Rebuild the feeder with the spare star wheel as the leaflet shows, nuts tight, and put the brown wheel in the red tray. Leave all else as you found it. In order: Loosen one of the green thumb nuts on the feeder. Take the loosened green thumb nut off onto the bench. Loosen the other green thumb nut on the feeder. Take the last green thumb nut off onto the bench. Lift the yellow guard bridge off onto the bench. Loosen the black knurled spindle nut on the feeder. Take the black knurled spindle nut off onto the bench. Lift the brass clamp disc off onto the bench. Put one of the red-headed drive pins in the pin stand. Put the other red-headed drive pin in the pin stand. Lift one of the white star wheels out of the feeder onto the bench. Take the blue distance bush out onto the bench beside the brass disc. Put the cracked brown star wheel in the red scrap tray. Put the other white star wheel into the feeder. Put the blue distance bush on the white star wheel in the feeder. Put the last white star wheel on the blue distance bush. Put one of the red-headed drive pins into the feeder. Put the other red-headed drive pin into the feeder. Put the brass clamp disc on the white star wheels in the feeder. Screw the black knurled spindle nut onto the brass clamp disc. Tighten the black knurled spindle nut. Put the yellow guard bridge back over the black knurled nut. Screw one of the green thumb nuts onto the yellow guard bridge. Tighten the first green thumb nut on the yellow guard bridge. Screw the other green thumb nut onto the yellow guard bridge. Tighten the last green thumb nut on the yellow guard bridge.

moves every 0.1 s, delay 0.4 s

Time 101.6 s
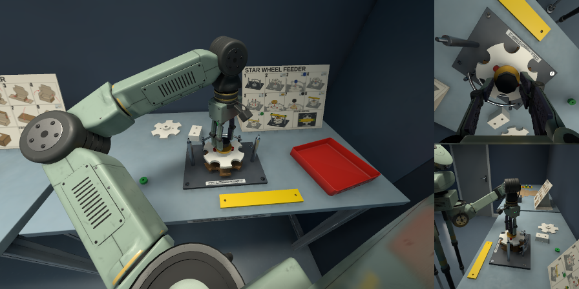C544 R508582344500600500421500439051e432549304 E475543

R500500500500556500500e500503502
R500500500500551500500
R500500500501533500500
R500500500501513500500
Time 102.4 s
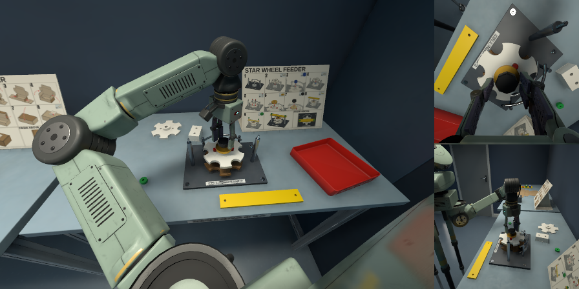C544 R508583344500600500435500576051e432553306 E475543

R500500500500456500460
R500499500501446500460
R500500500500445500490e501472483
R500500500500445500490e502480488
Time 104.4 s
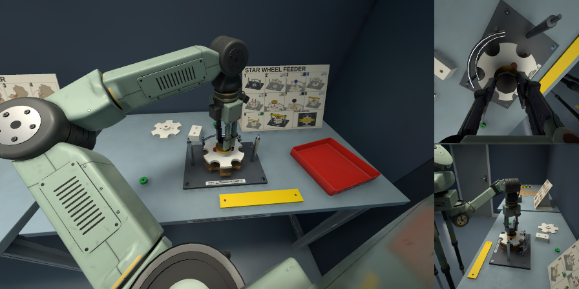C544 R508582344500600500568500426042e433540299 E475543

R500499501501444500500e499501500
R500499501501443500500e499501500
R500499501501444500500e500500500
R500499501501445500500e499500499
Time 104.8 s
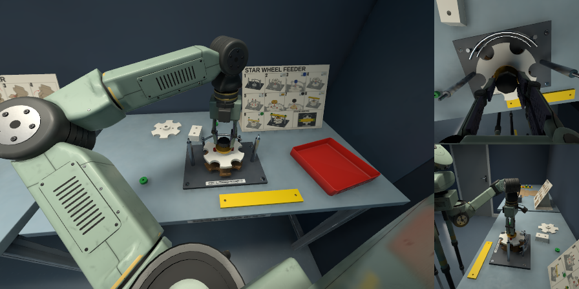C544 R508582344500600500600500500042e433540299 E475543

R500499501501444500500e500500500
R500499501501443500500e501495497
R500499501501448500500
R500499501500466500500
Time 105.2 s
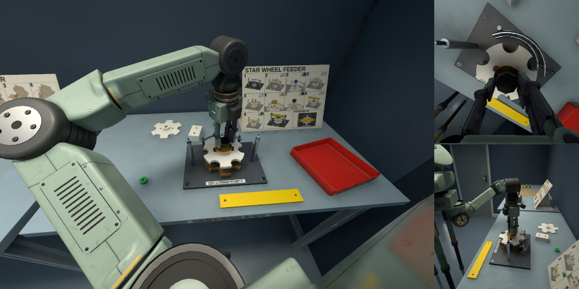C544 R508582344500600500569500573042e433540299 E475543

hold
R500499500501498500500
hold
hold
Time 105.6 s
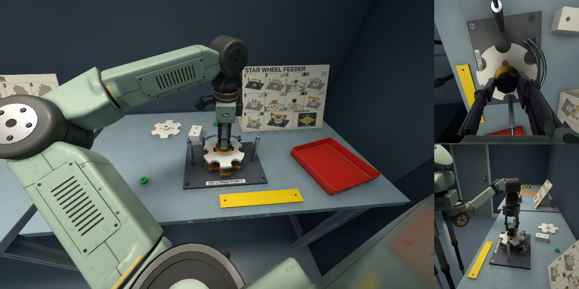C544 R509582344500600500495500600042e433537297 E475543

hold
hold
hold
hold
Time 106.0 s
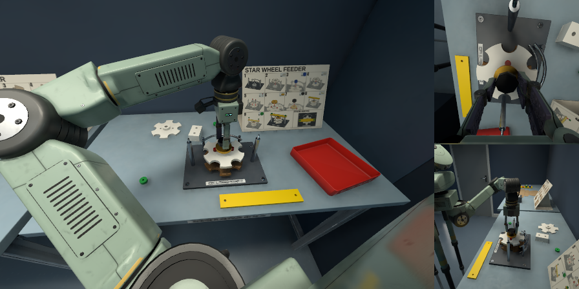C544 R508582344500600500484500599042e433536296 E475543

hold
R500498500500523500510
R500498500500546500509e497524516
R500498500501555500500
R500500500501556500500
R500501500500555501500e500517511
R500501500500555501500e501511508
R500500500500556500500e500503502
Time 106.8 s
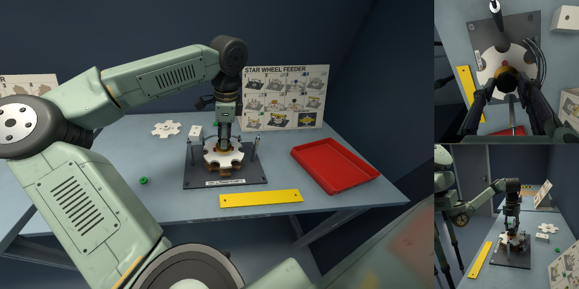C544 R508582344500600500516500599046e433540299 E475543

R500500500500556500500e500501501
R500500500500555500500e500500500
R500500500500556500500e500499499
R500500500500556500500e500502501
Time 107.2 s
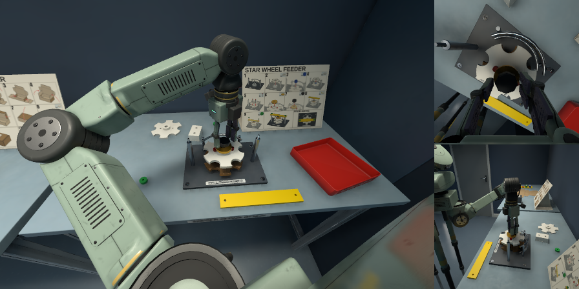C544 R508582344500600500583500556051e432548304 E475543

R500500500500556500500e500500500
R500500500500556500500e500496498
R500500500500555500500e500499499
R500500500500555500500e500499499
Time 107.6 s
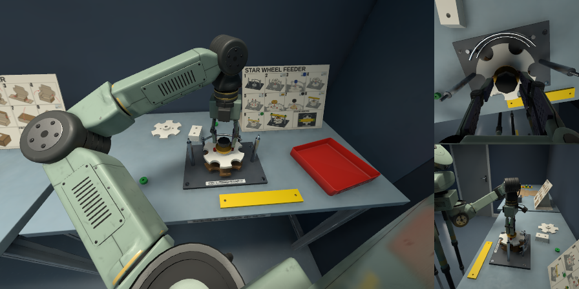C544 R508582344500600500597500477051e432548304 E475543

R500500500500556500500e500501501
R500500500500555500500e500501501
R500500500500556500500e500500500
R500501500500556500500e500502501
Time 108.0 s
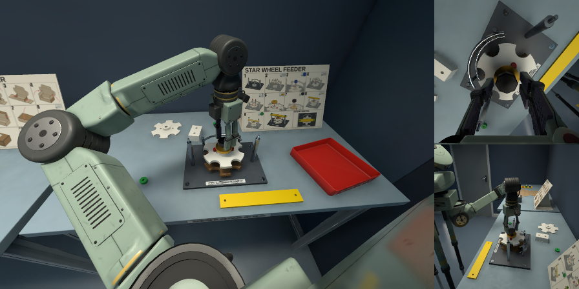C544 R508582344500600500550500413051e432548304 E475543

R500500500500556500500e500499500
R500500500500555500500e500501501
R500500500500555500500e500500500
R500500500500556500500e500496497
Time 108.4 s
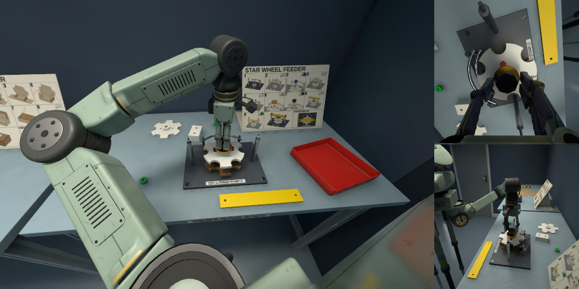C544 R508582344500600500470500405051e432548304 E475543

R500500500500556500500e500498499
R500500500500556500500e500500500
R500500500500557500500e500505503
R500500500500556500500e500504502
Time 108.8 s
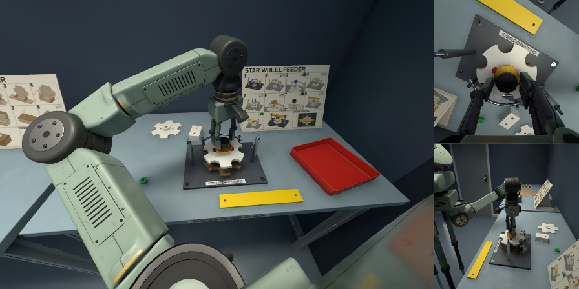C544 R508582344500600500410500456051e432549305 E475543

R500500500500553500500
R500500500500533500500
hold
hold
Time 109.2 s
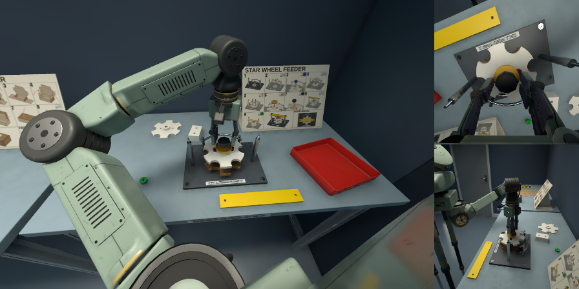C544 R508582344500600500407500536051e432549305 E475543

R500500500500500500500
R500500500
hold
R500500500500496500460
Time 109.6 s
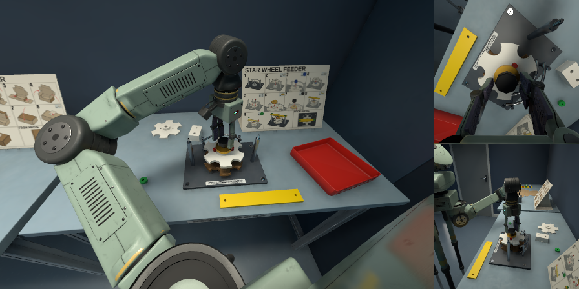C544 R508582344500600500436500577051e433552307 E475543

R500500500500477500460e499486492
R500500500500457500460
R500499500500446500460
R500499500500444500490
R500499500500444500490e502480487
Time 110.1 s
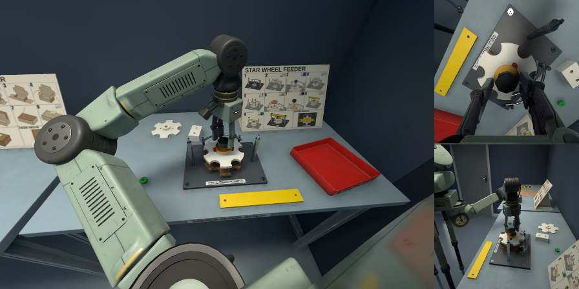C544 R508582344500600500434500575050e433552307 E475543

R500500500500445500490e501491494
R500500500500443500500e501498499
R500500500500444500500e500501501
R500500500500444500500e500500500
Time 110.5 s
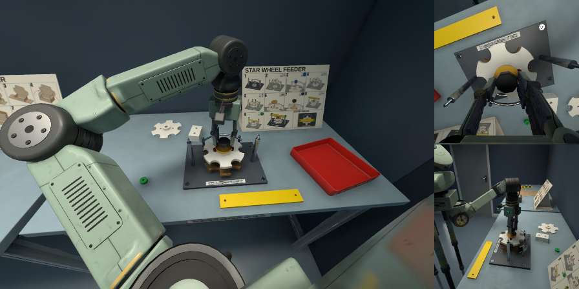C544 R508582344500600500401500514042e432542301 E475543

R501500500500444500500e500500500
R501500500500443500500e501500501
R501500500500444500500e500500500
R501500500500444500500e500500501
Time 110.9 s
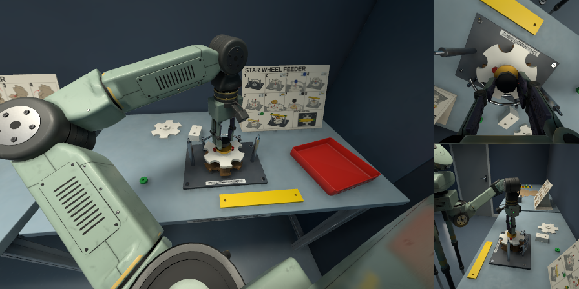C544 R508582344500600500422500437042e433540299 E475543

R501500500500444500500e500500501
R501500500500444500500e500500500
R501500500500444500500e500500500
R501500501500443500500e500500500
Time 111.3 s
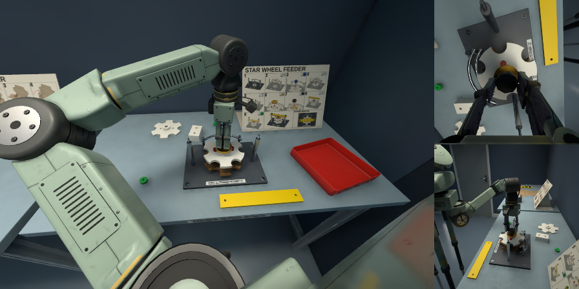C544 R508582344500600500492500400042e433540299 E475543

R501500501500443500500e500500500
R501500501500445500500e499501500
R501500501500444500500e500501501
R500500501500443500500e500500500
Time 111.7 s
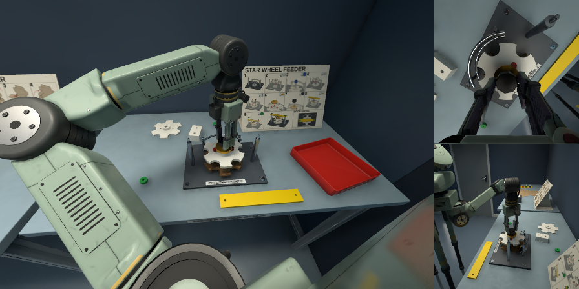C544 R508582344500600500567500426042e433540299 E475543

R500500501500444500500e499501500
R500500501500444500500e499500500
R500500501500444500500e500500500
R500500501501444500500e500500500
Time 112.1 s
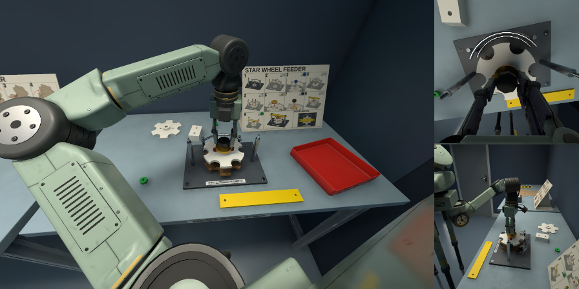C544 R508582344500600500600500500042e433540299 E475543

R500500501501444500500e499501500
R500500501500444500500e500496497
R500500501500448500500
R500500500501467500500
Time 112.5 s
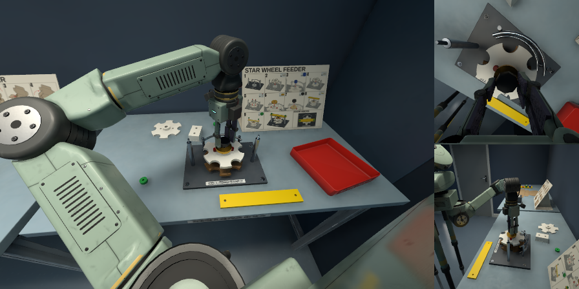C544 R508582344500600500568500573042e433540299 E475543

R500501500501488500500
hold
R500501500500500500500
hold
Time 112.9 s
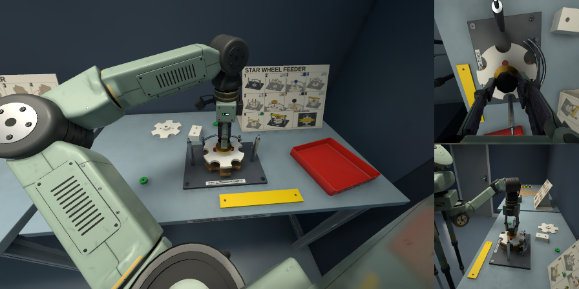C544 R509582344500600500495500600042e433537297 E475543

R500501500500504500510
R500501500500523500509e497514509
R500500500500543500500
R500500500500554500500
R500500500500556500500e499527517
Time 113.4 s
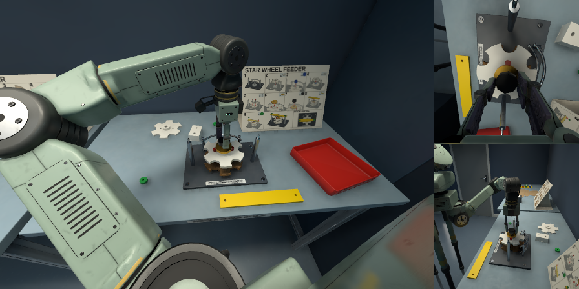C544 R509582344500600500484500599042e434535296 E475543

R500500500500556500500e500519512
R500500501500555500500e500510506
R500500500501555500500e500501500
R500500500500555500500e500501501
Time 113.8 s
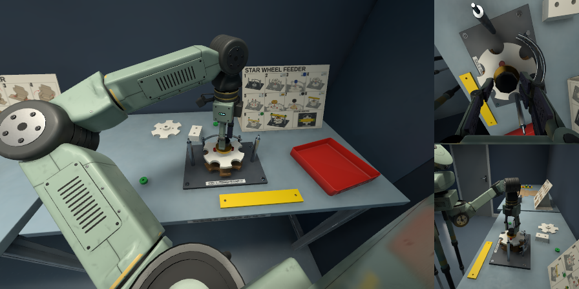C544 R509582344500600500536500593051e432543301 E475543

R500500500500555500500e500501501
R500500500500555500500e500499500
R500501499500555500500e500502501
R500500500500555500500e500499499
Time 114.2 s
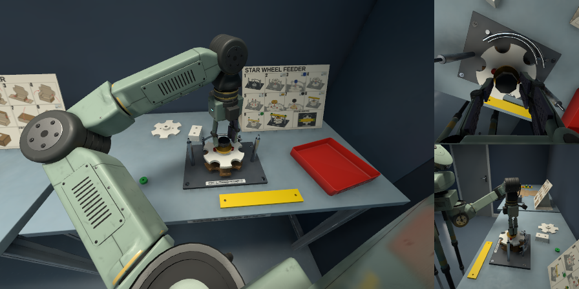C544 R508582344500600500593500537051e432548304 E475543

R500500500500556500500e500496497
R500500500500556500500e500499499
R500500500501556500500e500499499
R500500501501557500500e500502501
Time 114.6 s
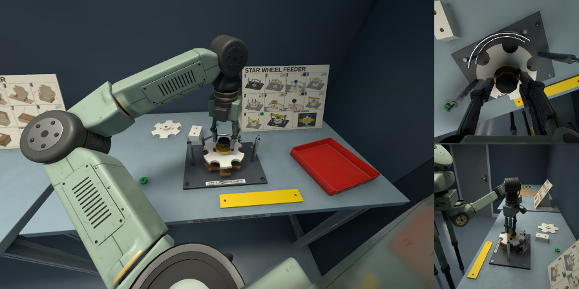C544 R508582344500600500591500458051e432549305 E475543

R500500500500556500500e500501501
R500500500500555500500e500499500
R500500500500555500500e500502501
R500500500500556500500e500500500
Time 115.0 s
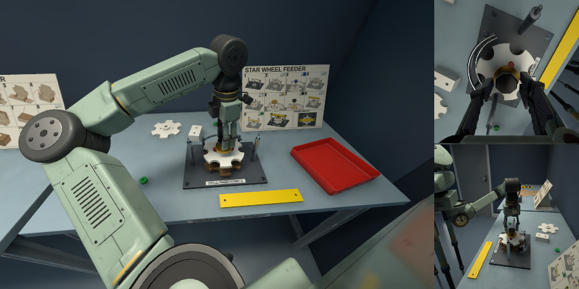C544 R508582344500600500531500405051e432548304 E475543

R500500500500556500500e501501501
R500500500500555500500e500500500
R500500500500557500500e500496498
R500500500500557501500e500497499
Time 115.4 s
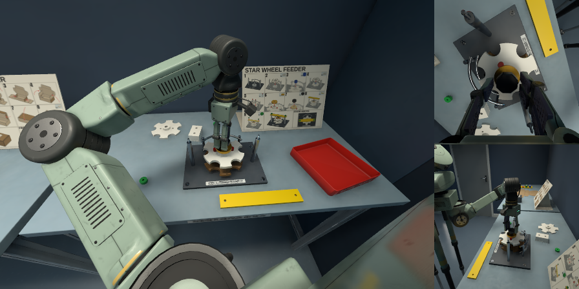C544 R508582344500600500452500412051e432549304 E475543

R500500500500556501500e500500500
R500500500500555500500e500506503
R500500500500555500500e500504502
R500500500500553500500
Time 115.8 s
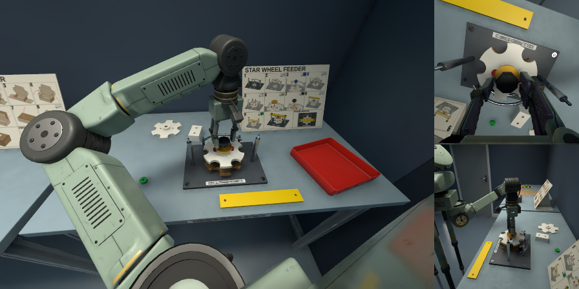C544 R508582344500600500403500475051e432548304 E475543

R500500500500534500500
hold
hold
hold
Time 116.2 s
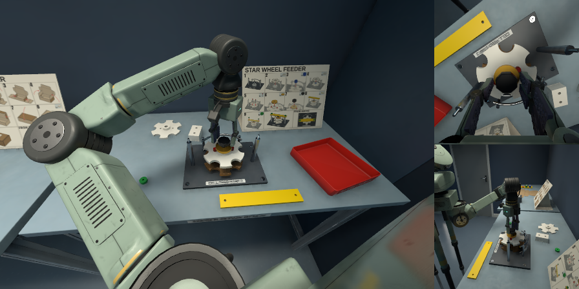C544 R508582344500600500416500554051e432549305 E475543

R500500500500500500500
R500500500500500500460
R500500500500500500460
R500500500500500500460
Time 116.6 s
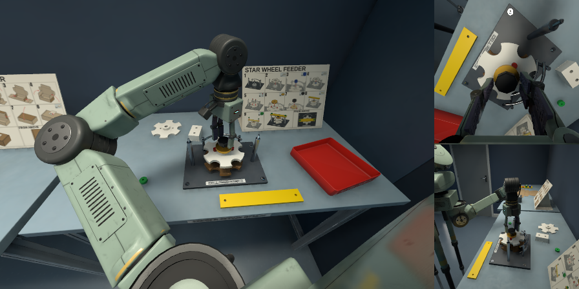C544 R508582344500600500435500576051e433552307 E475543

R500500500500500500460
R500500500500500500490
R500500500500500500490
R500500500500500500490
hold
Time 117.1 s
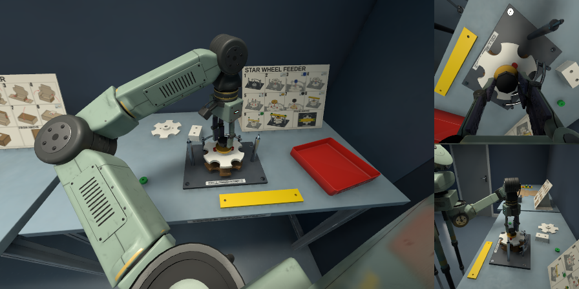C544 R508582344500600500435500576043e433552307 E475543

R500500500500496500500
R500500500500477500500e499486492
R500500500500457500500
R500500500500447500500
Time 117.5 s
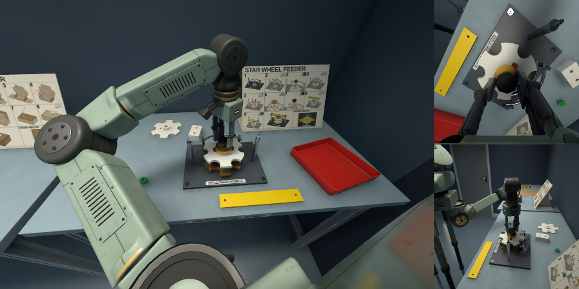C544 R508582344500600500436500576042e433552307 E475543

R500500500500446500500
R500500500500445500500e502480488
R500500500500445500500e501490494
R500499500500445500500e500498499
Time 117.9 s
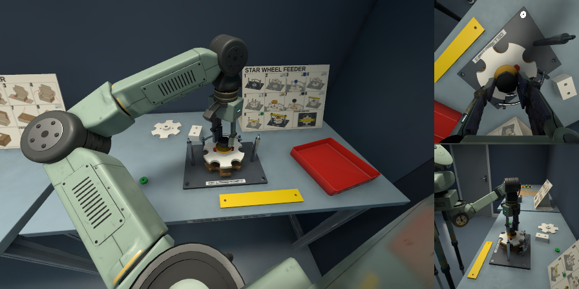C544 R508582344500600500414500552042e432548304 E475543

R500499500500445500500e500501501
R500499500500445500500e500501500
R500499500500445500500e500500500
R501499500500446500500e500500500
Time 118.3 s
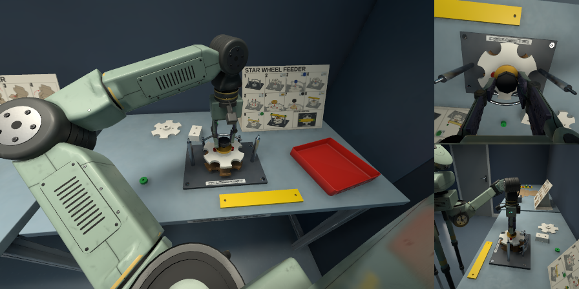C544 R508582344500600500403500474042e433540299 E475543

R501499500500445500500e500496498
R501499500500444500500e500498499
R501499500500444500500e499502501
R501499500500445500500e500499499
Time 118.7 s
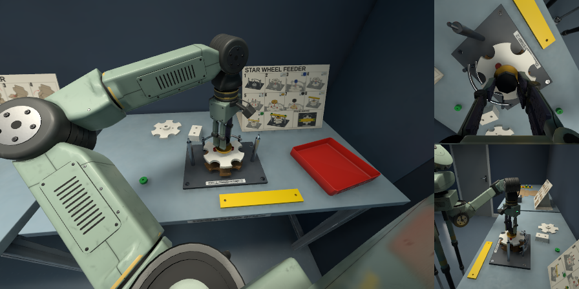C544 R508582344500600500452500412042e433540299 E475543

R501498500500444500500e500499499
R501498500500445500500e499503501
R501498501500445500500e500499500
R500499500500446500500e500499500
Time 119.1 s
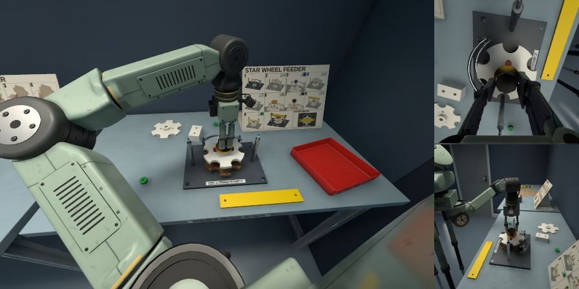C544 R508582344500600500530500405042e433540299 E475543

R500500500501445500500e499502501
R500500500501444500500e499500499
R500499500500444500500e501499500
R500499500500445500500e500502501
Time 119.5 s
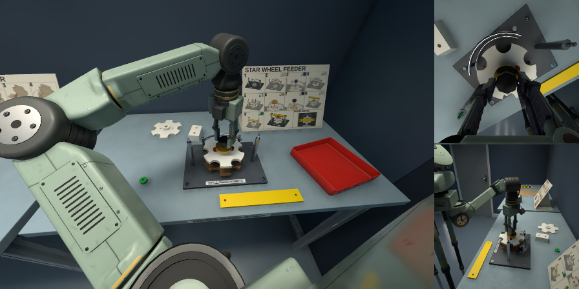C544 R508581344500600499590500456042e433539299 E475543

R500500501500449500500e500500500
R500500500500468500500
R500500500500487500500
R500500500
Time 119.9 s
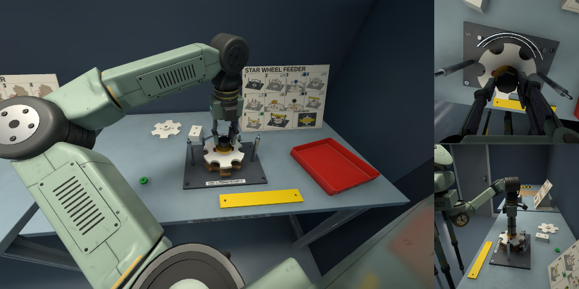C544 R508581344500600500593500536042e433539299 E475543

hold
R500498500
R500491502500501500500
R500484508500502500500
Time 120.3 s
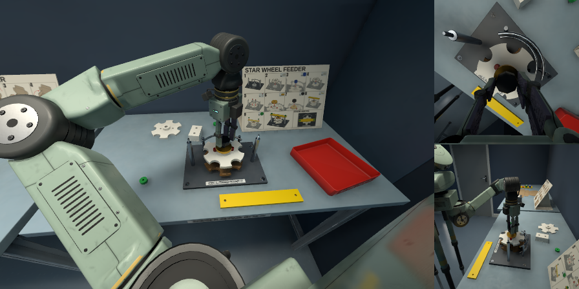C544 R508581344500600500566500576042e433539298 E475543

R499489523500504500500
R499499538500505500500
R498510552500507500500e517514528
R498517561501509500500
